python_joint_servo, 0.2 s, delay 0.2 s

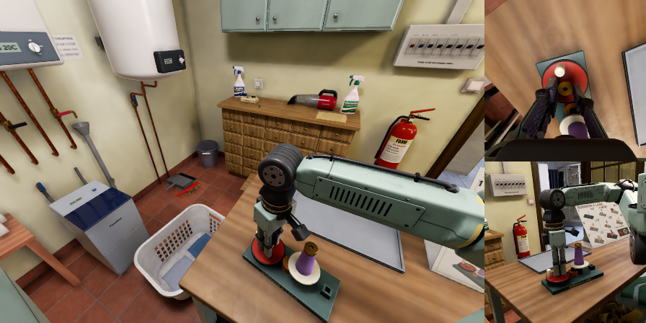R joints 52 109 -72 137 116 -88 22, 509 113 910, 0 0 -100, 91 -42 0, 27. Torso joints 606. Base. Camera 233 43 1354, 72 40 -57, 49 -87 0
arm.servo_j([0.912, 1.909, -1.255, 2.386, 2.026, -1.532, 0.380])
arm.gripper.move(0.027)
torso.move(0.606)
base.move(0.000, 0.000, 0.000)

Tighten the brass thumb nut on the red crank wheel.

arm.servo_j([0.872, 1.796, -1.221, 2.387, 1.978, -1.639, 0.333])
arm.gripper.move(0.042)
